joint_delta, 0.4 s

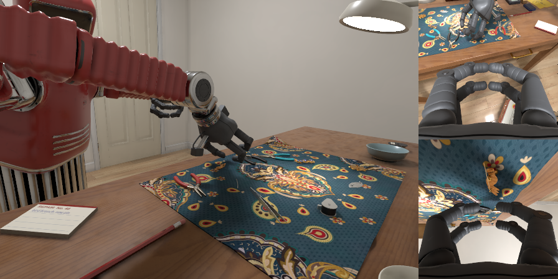R joints 128 53 -116 106 -80 35 88, 660 -165 32, 45 52 -73, -76 65 -1, 25, tips 18 -20 130, 18 20 131, -18 21 130, -18 -20 130. L joints 94 45 -65 139 -113 60 -56, 469 -10 113, 38 -72 -57, -89 -47 -1, 0, tips 19 7 130, 18 -6 130, -18 -9 129, -18 8 129. Torso joints 185. Camera 593 -757 222, 0 97 -25, 100 1 2

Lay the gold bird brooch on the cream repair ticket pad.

R538434486441582652438501t500500500i500500500m500500500r500500500 L500500500500501500499501t500498499i500503499m500500500r500499500
